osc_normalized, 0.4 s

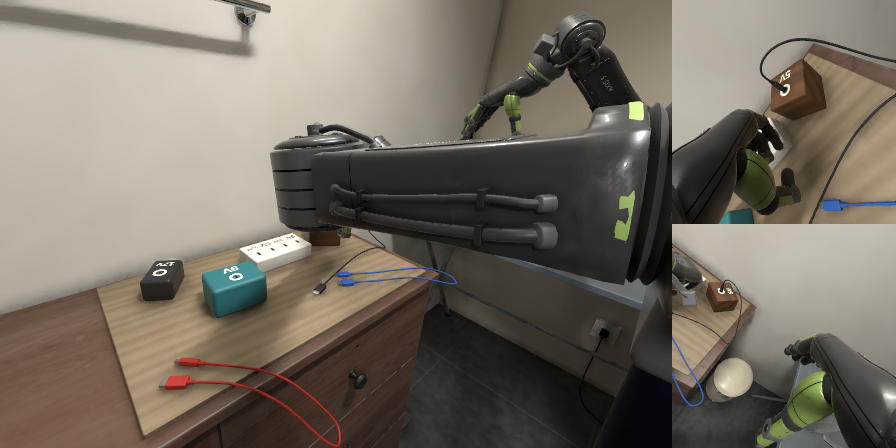R 413 -304 314, 0 0 -100, 100 0 0, 96, tips 15 -12 123, 21 106 124, 4 106 125, -13 107 122, -28 104 102. L 599 -11 88, 2 20 -98, -99 17 1, 14, tips 17 -26 106, 17 -67 108, 7 -43 74, -10 -40 66, -21 -39 60. Base. Camera 125 431 378, 67 -64 -38, -67 -74 5

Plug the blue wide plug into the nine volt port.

[0.000, 0.000, 0.000, 0.000, 0.000, 0.000, -1.00, 0.000, 0.000, 0.000, 0.000, 0.000, 0.000, 0.000, 0.000, 0.000, 0.000, 0.000, 0.000, 0.000, 0.000, 0.000, -0.188, 0.084, -0.104, 0.403, -0.104, -0.185, 0.71, 0.000, 0.000, 0.000, 0.000, 0.000, 0.000, 0.000, 0.000, 0.000, 0.000, 0.000, 0.000, 0.000, 0.000, 0.000, 0.000, 0.000, 0.000]
